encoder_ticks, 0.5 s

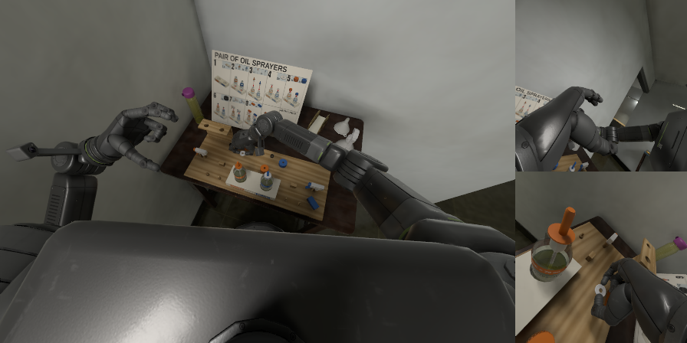R joints 50 7 -70 66 70 -54 -39, 447 96 790, 0 0 -100, 9 100 0, 10, tips 18 29 107, 18 63 108, 6 44 65, -10 42 58, -22 41 52. L joints -20 36 25 126 144 -66 -7, 242 206 1153, -32 -95 -1, -82 28 -50, 87, tips 15 4 124, 23 -97 126, 7 -98 126, -10 -40 66, -21 -39 59. Torso joints 356. Base. Head 4 64. Camera 56 6 1427, 44 3 -90, 6 -100 0
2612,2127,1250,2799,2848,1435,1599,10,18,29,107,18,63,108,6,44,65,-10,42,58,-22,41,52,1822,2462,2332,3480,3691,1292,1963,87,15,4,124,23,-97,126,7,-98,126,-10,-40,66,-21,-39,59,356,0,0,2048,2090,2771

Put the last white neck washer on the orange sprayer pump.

2613,2125,1251,2800,2848,1434,1600,0,18,32,105,19,59,106,6,44,65,-11,42,58,-21,42,52,1822,2462,2332,3481,3691,1293,1963,87,15,4,124,23,-98,125,7,-98,126,-10,-40,66,-22,-39,59,356,0,0,2048,2090,2771
